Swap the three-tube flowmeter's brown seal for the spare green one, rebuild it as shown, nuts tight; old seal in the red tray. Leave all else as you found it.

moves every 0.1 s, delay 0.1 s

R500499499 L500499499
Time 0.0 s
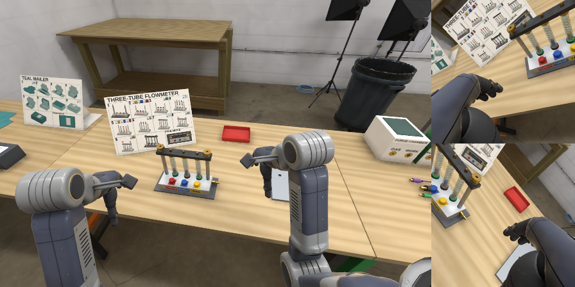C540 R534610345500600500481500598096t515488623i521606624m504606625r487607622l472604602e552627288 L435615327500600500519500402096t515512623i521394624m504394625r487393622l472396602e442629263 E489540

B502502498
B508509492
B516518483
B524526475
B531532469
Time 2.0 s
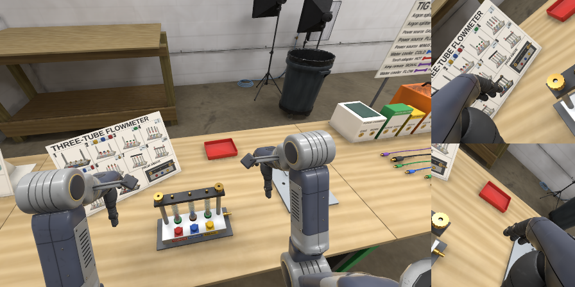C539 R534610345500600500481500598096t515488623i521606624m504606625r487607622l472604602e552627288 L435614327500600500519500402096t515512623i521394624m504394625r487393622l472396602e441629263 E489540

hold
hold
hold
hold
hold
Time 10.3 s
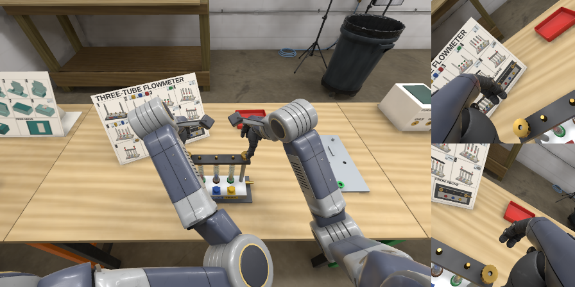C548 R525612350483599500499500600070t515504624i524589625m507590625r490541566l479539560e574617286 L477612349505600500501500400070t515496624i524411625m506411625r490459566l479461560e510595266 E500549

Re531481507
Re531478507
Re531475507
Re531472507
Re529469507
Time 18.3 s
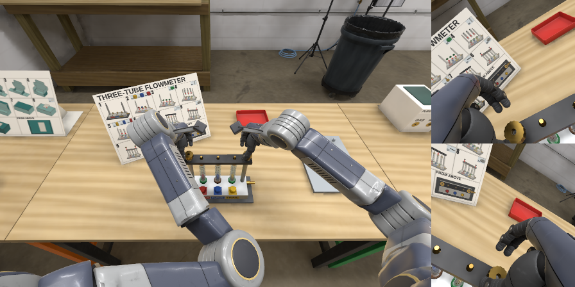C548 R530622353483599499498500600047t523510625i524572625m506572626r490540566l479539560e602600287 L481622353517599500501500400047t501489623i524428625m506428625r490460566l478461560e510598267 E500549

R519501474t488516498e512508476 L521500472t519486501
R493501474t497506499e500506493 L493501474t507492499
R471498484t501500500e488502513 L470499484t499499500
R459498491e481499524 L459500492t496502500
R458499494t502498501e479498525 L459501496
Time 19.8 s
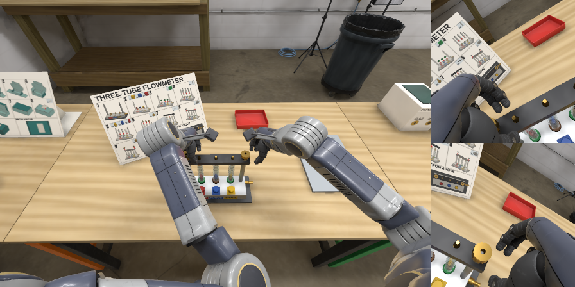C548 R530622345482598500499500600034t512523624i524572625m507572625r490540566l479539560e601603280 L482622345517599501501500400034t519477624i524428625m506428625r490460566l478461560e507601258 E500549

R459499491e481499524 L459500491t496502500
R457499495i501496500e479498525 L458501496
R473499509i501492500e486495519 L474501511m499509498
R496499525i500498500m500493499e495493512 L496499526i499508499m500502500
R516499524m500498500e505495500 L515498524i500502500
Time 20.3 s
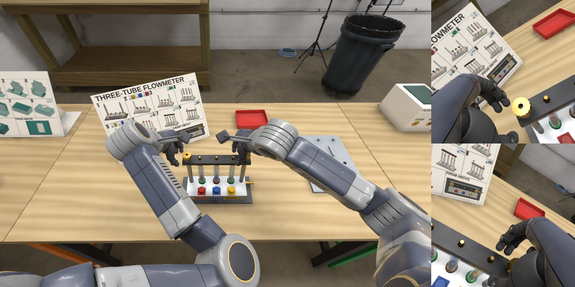C548 R520622350483599500498500600035t515522624i524571625m507573625r490540566l479539560e596600291 L472622349518598500501500400036t515479624i524428625m506429625r490460566l478461560e507600269 E500549

R526500514e512498490 L526499514
R529499507e514500486 L530499507i500499500
R532499503t493503499e515502483 L531499502
R529500489t489509499e515505478 L529500486t515492501
R517501474t490515498e511508477 L520500472t518485501
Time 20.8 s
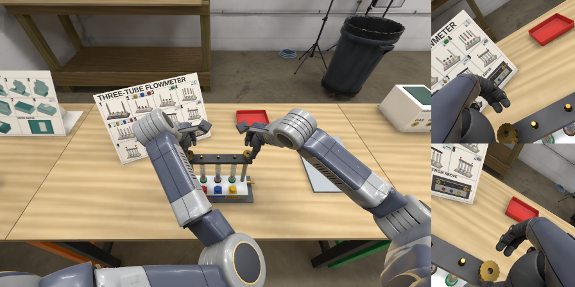C548 R533622352483599500499500600039t516518624i524572625m507572625r490540566l479539560e603601283 L484622351518598500500500400041t512484624i524428625m506428625r490460566l478461560e510599264 E500549

R493500474t497505500e499507493 L493500474t506492500
R471498484t501500500e488502513 L470499484t499499500
R459499491m500501500e481498524 L459500491t497502500
R457500494e479498525 L458502496
R473499508i500493499e486495519 L475501511m498509498
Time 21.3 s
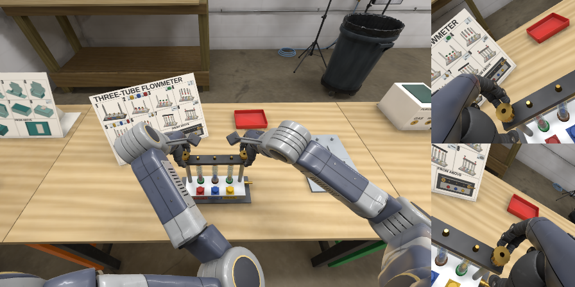C548 R520622343483598500499500600039t515522624i524573625m506578626r490540566l479539560e595602287 L471622343518598500501500400039t516478624i525422626m507426626r490460566l478461560e505602263 E500549

R496498525i500498500m500493499e495492512 L497498526i498508499m499502499
R516499525m500498500e505495501 L516498524i500502500
R526500514i500501500e511499491 L525499514m501499500
R529499507e514501485 L529499507
R532499504e515501483 L532499502
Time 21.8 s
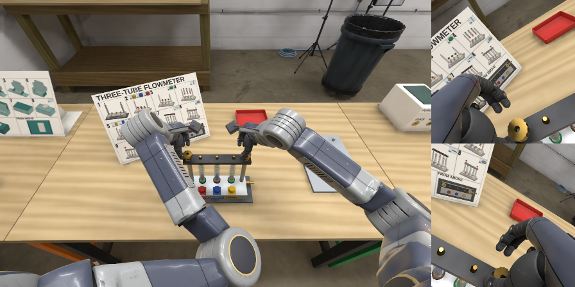C548 R526622353482598499498501600044t525513625i524572625m506572625r490540566l479539560e599601288 L478622353517599500501500400042t502485623i524428625m507428625r490460566l478461560e508599268 E500549

R528500488t489510499e515505478 L529500485t515492501
R517500473t490515499e511509477 L519500472t519485501
R493500474t498505500e500507493 L493500474t506493500
R471499484t501500500e488501513 L471499484t499499500
R459499491e481498524 L460500491t496502500
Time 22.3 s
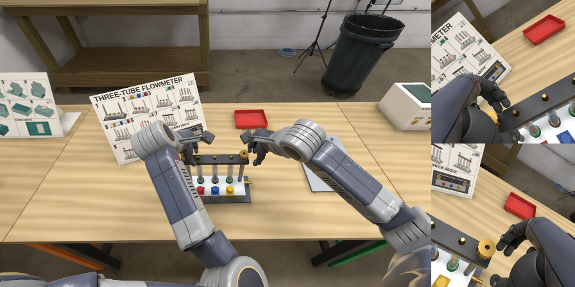C548 R528622345482598501499499600037t513523624i523577626m506572625r490540566l479539560e599603282 L479621344518598501500501400037t518477624i524428625m508422626r490460566l478461560e506602260 E500549

R458500494i501494500e479498525 L458501496m498506499
R475500509t501499500i500493499e486495519 L474501511m498509499
R498498527i500498500m500494499e495492512 L497499526i498508499m499502500
R516498525m500499499e505495501 L516498524i499501500
R526500514i500501500e511499491 L525499514m500499500
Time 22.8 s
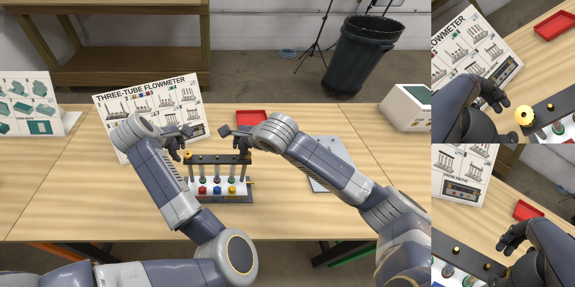C548 R522621352483599499498500600035t515521624i524572625m507572625r490540566l479539560e596600290 L474621352518598500501500400035t515479624i524429625m506428625r490460566l478461560e506600270 E500549

R529500507m500501500e514501485 L529499507i500499500
R531500503t492504500e515501483 L531499502t507496500
R528501488t489510499e515505477 L529500486t515492501
R515502473t494514498e511510476 L519501472t519485501
R492500474t499504499e499507493 L492501474t506493500
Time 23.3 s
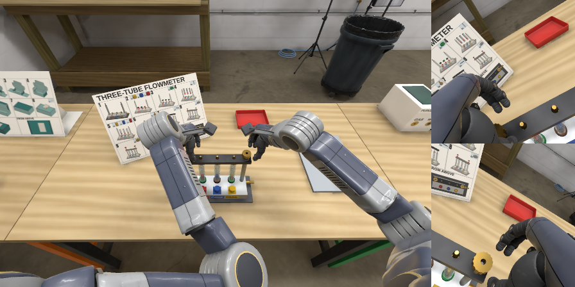C548 R533622348482598500499500600035t514522624i524572625m507573625r490540566l479539560e601603280 L484622347517599500501500400036t517479624i524428625m506428625r490460566l478461560e508601259 E500549

R471498484t501500500e488502513 L471499484t499499500
R460499491t502498501e481499524 L460500491t496502500
R459500494e480498524 L458501496
R476499509i500493500e486495519 L475500511i499506500m499509498
R498498527i500498500m500493499e495492512 L498498526i499507500m500502500
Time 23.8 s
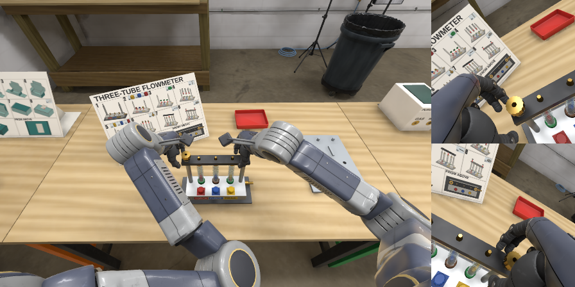C548 R519622345483599500498500600037t515521624i524572625m507574625r490540566l479539560e595602289 L470622345518598500501500400036t515479624i524426625m506428625r490460566l478461560e506602266 E500549

R516499525m500498500e505494501 L516499524i500502500
R525500514i500501500e512498491 L525500514
R529500507m500501500e514501486 L529499507i500499500m500499500
R531500504e515502483 L531499502t508496500i500499500
R528500489t489511499e515506478 L527500487t513489501
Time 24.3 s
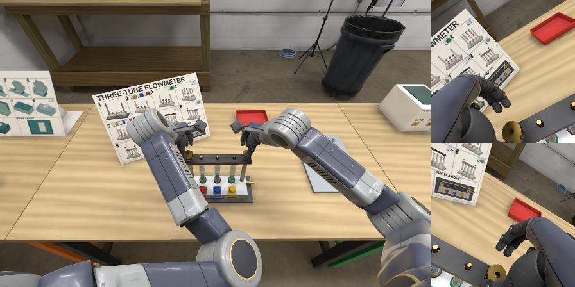C548 R530621354483599500498500600045t517512625i524572625m507572625r490540566l479539560e601601287 L482621354518598500501500400048t509491624i524428626m506428625r490460566l478461560e509599267 E500549

R516501473t495513498e511509476 L517500473501501500500t510484500
R501500477500500499500t499504499 L502500477500506501500t502496500
R490498491501500497500t502500500 L491498492501512502500t498500500
R486499501500500496500t502498501 L487500502501515503500t497502500
R488499505500500496500 L489501505500516503500e494499520
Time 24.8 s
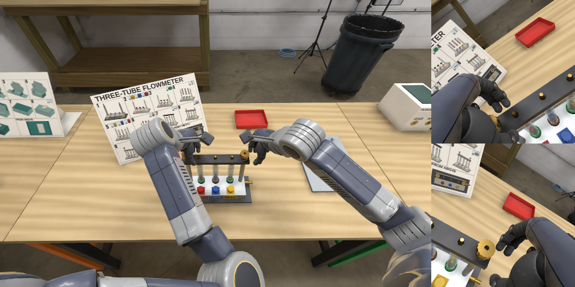C548 R531622346485599500499499600035t514522624i524572625m507572625r490540566l479539560e601603283 L483621346514599499486501401035t516478625i524428626m506427625r490460566l478461560e506603263 E500549

R490499504500500496500 L492500504500516503500e494498520
R491499502500500496500 L493498502501515503500e493499519
R490499502500500497500 L492499502501515503500
R490499502500500497500 L491499502501514503500
R493499501 L493500501501509502500
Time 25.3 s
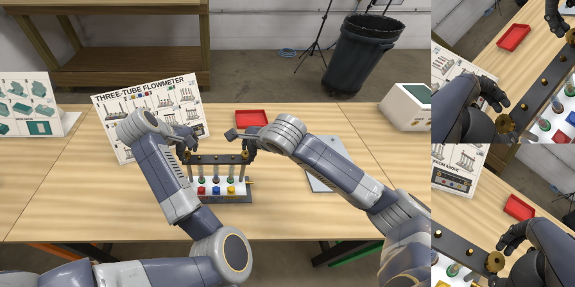C548 R526622348492600500499500600036t515522625i524572625m507572625r490540566l479539560e596600290 L478621348507600497458500409036t515478625i524428626m506427625r490460566l478461560e502602272 E500549

hold
hold
hold
hold
R498500499
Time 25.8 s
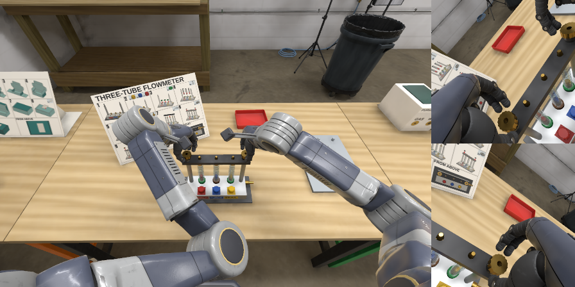C548 R525621348493600500499500600036t515522625i524572625m507572625r490540566l479539560e596599290 L478621348506600497455500411036t515478625i524428626m506427625r490460566l478461560e501603273 E500549

hold
hold
R499500499
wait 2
Rt500505500i500496500m500496500 L499499499500501500500t500495500i500505500m500504500
R499499499500499500500t500506500i500495500 Lt500494500i500506500m500505500
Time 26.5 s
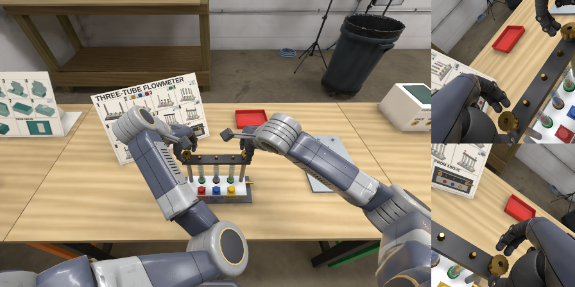C548 R525622349493600500499500600034t515522625i524571625m507571625r490540566l479539560e596599290 L478621348506600497455500411034t515478625i524429626m506428625r490460566l478461560e501603273 E500549

Ri500495500m500495500 Li500506500m500505500
Rt501500500i500495500m500495500 Lt500500499i500506500m500505500
Ri500495500m500495500 Li500506500m500505500
Ri500495500m500495500 L500500500500498500500i500501500m500505500
R499500499500494500500i500495500m500495500 L499500499500492500500m500505500
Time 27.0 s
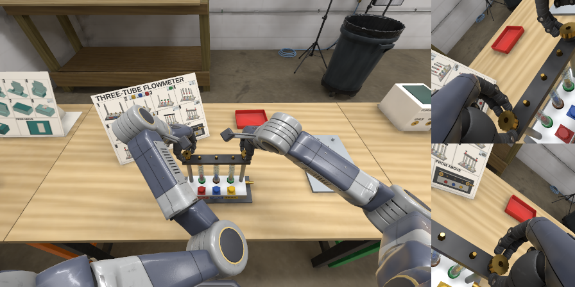C548 R525622349492600500498500600025t515523625i524563626m507564625r490540566l479539560e596599290 L478621348507600497456500410026t515477624i524437626m506437625r490460566l478461560e501602273 E500549

R499499498500487500500i500495500m499500500 L498500498500486500500t500499500m500505500
R500499498501483500500t500505499i500499499m500499499e511495493 L499499498500483500500i500502499m500501499
R499499499501483500500t500511498i499497499m500496499r500500499l500500499 L500498499500483500500t500494499i499505499m500502498r500500499l501500499
R499498499500483500500t501515497i498495498m500493498r500500497l501500497 L499498499500483500500t501489498i499507499m500504498r500500497l501500497e508497487
R499497499500483500500i499494498 L499497498500483500500t502485497i499507498m500506498
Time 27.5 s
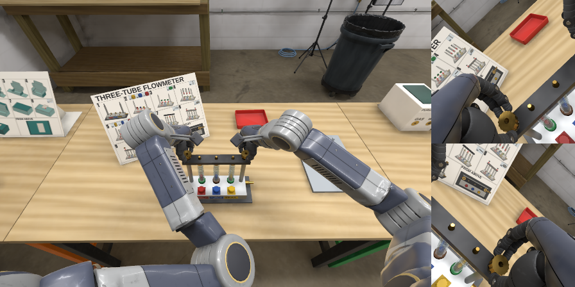C548 R525622348493600498469500595023t515525625i524562626m506563626r490540565l479539558e601597287 L477621348507600499484500401023t515476624i524437626m506439625r490460565l479461559e505603266 E500549

R499495499500485500500t501511497i499494498m500494497r500500497l501500497 L499496498500485500500t501490498i499505498m500504498r500500497l501500497
R499494499500488500500r500500497l500500497 L499495499500488500500t501490498m500504498r500500497l501500497
R500492499 L499492499t501491498
R502490497500498500500r500500497l500500498 L497490496r500500497l500500498
R514491485r500500497l500501498 L484492484
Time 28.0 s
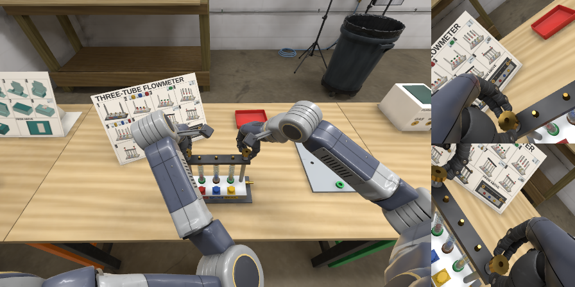C548 R525618348494600497452500588022t515525624i524562625m507563625r491540560l479539554e603595287 L477618348508600500502500400023t515476624i524437625m506439625r490460560l479461554e507601263 E500549

R527496471 L471496471t501490498r500499497l500500498e498505498
R531506465t501513497i499494498m499494498r499501498l500501498e520512456 L469506464500504500500t501488497i499506498m500505498l500499498e494511495
R528517465500499500500t501515497i499493498m499493498e515516451 L473518465500508500500t501487497i499507498r500499498e489517492
R519530471l500501499e506521451 L480531471500512500500t501486497m500506498l500499499e485523486
R511540477499498500500m500493497r500501499l500501499e498522455 L487540477500514500500r499499499l500499499e483525480
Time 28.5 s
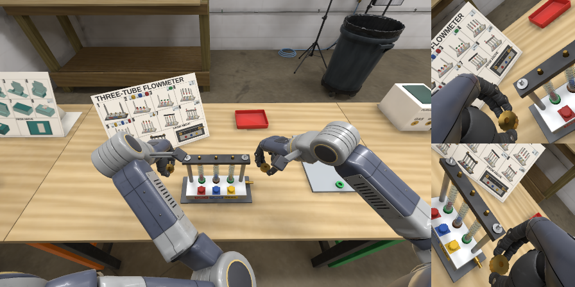C548 R540625333493600497452499588022t515525624i524562625m506563625r490541557l478541552e610603264 L464625332507600500491500400022t515475624i524437625m506439625r490459557l479460552e502609259 E500549

R506544480499498499500e494520457 L491544481500515500500e482523477
R505544481500498499500e493516459 L493545481500515500500r500499499l500499499e483520477
R505544481500498500500r500502499e493511461 L493545481500515500500e484516478
R506545481500498500500 L493544481500515500500e486513481
R506545481500497500500 L494545481500515500500
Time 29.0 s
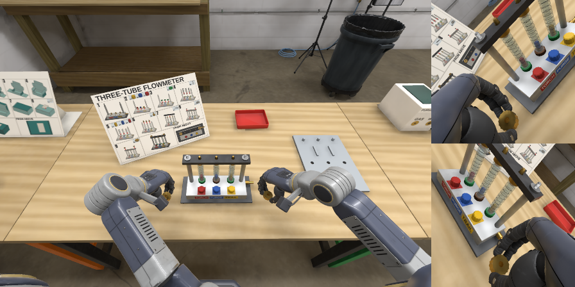C548 R544650322494600496448500586022t515525625i524561625m506563625r490543556l478541551e607611241 L460650322507600498463500407022t515475624i524437625m507439625r490458556l478458551e493619246 E500549

R505543482e503494478 L494544482500514500500
R503536487500499500500e510488492 L495536487499510500500
R502528492e511488502 L497528492500506500500
R501519496e508492505 L499520496
R500512498e505495506 L500513498
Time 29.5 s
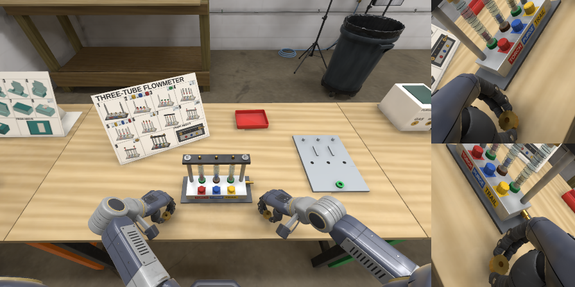C548 R545668317494600496446500584022t515525625i524561625m506563625r490543556l478541551e611606236 L458668316506600497448501415022t515475624i524437625m507439625r490458556l478458551e490621242 E500549

R499506499
L499501499
hold
hold
hold
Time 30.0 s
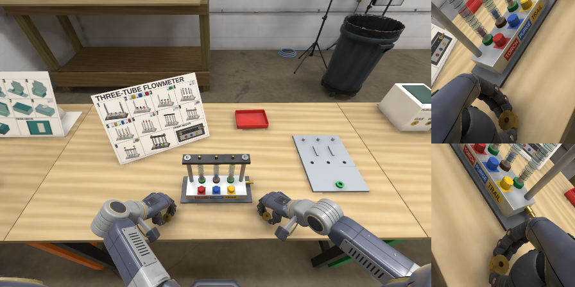C548 R545670317494600496446500584022t515525625i524561625m506563625r490543556l478541551e611606237 L458669316506600497448500415022t515475624i524437625m507439625r490458556l478458551e490621242 E500549

hold
hold
R499499500
hold
hold
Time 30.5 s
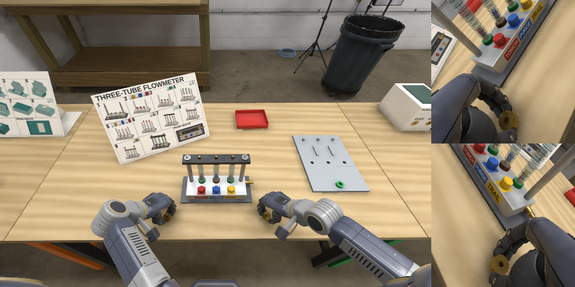C548 R545669317494600496446500584022t515525625i524561625m506563625r490543556l478541551e611606237 L458669316506600497448500414022t515475624i524437625m507439625r490458556l478458551e490621242 E500549

hold
R500499499500499499500t501508499i499496499m500496499 L500500499500501500500t501493499i500504499m500503499
Rt500499500i500499500m500499500 Lt500501500i500501500m500501500
Rt500499500i500502500m500502500 L499499499t500501500i500498500m500498500
R499496499t500498500i500503500m500503500 L499497499t500502500i500497500m500497500
R499483499500501500500t500497500i500504500m500504500 L499484499500499500500t500503500i500496500m500496500
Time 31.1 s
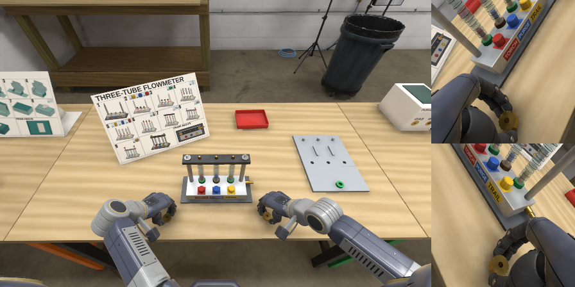C548 R546669317494600496446500584025t515523625i525563626m506564625r490543556l478541551e612605238 L458669316506600496447500415026t515477624i524436625m507437625r490458556l478458551e490621242 E500549

R499470501t500493500i500510500m500509500r500499502l500499501 L500470501500498500500t500507500i500491500m500489500r500501502l500501501
R498461508501504500500t500493500i500512500m500511500r500497503l501497503 L501461508500496500500t500507500i500489500m500487500r500503503l501503503
R495456515500507500500t500496500i499510500r500498506l501498505 L503457516500493500500t500503500r500501506l501502505
R493454521500510499500r500499504 L503455522500490501500r500500504
R493454525500512499500l500500502 L504454525500489501500r500500503l500500502e503495526
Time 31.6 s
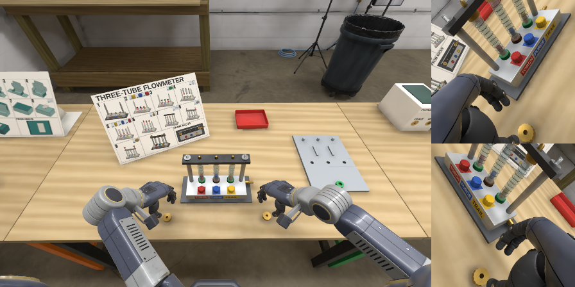C548 R544650322494600497453500588045t515516625i524576626m506576625r490540561l479539555e612606245 L459651321506600497455500411045t515484624i524424625m507423625r490460561l479461555e488622248 E500549

R493454526501512499500t500501500r500500502l500500502 L505454526501488500500r500500502l500500503e510488533
R494454525501512498500 L505454526501488501500r500500502e515483536
R494454525501512498500r500500502 L505454525501488501500r500500502l500500503e516478537
R490456526501511499500r500500502l500500502 L508455526501489501500r500500502e516475533
R478468527500509499500r500500502 L519468528501491501500r500500502e515478520
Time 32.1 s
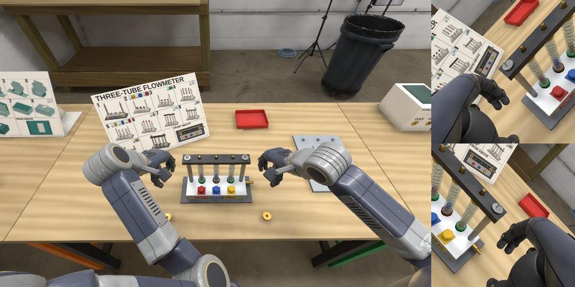C548 R541626336496600499474500597045t515517625i524577626m506577625r490540564l479539557e608602271 L462626335504600499476500403045t515483624i524423625m507423625r490460564l478461559e496612266 E500549

R467483527500506499500r500500502 L529483528501494501500e514484506
R465501523501503500500 L532501523
R470514516e481500521 L527513516
R482519506 L516518508
R493517501 L506517501
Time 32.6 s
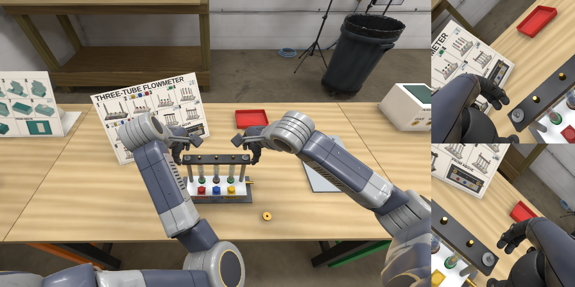C548 R526623348497600499482500598045t515517625i524577626m506577625r490540566l478539559e599599288 L476623348503600499483500401045t515483624i524423625m507423625r490460566l478461559e500609264 E500549

R499510499 L501511498
R500503499
hold
R499500499
Rt500505500i500495500m500496500 Lt500496500i500504500m500505500
